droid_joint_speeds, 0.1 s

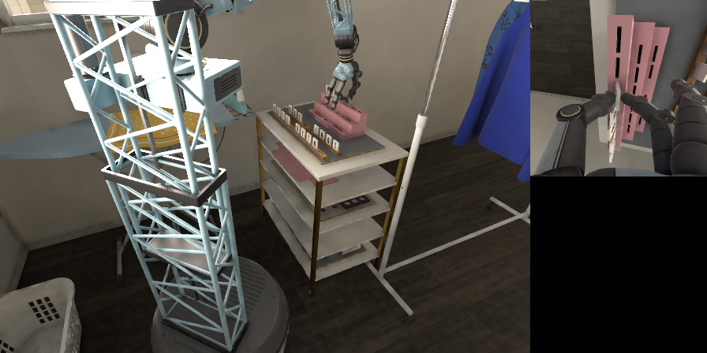R joints 31 67 18 74 -34 34 -134, 857 -296 168, 15 -9 -98, -72 67 -17, 7, tips 0 -16 176, 30 95 177, 0 14 178, -30 95 177. Torso joints 756. Base. Camera -605 -570 709, 73 37 -57, 43 -90 -4

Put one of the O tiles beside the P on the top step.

[0.02, -0.10, 0.02, 0.08, 0.01, 0.02, 0.00, 0.95, 0.000, 0.000, 0.000, 0.000, 0.000, 0.000, 0.000, 0.000, 0.000, 0.000, 0.000, 0.000, 0.000, 0.000, 0.000, 0.00]
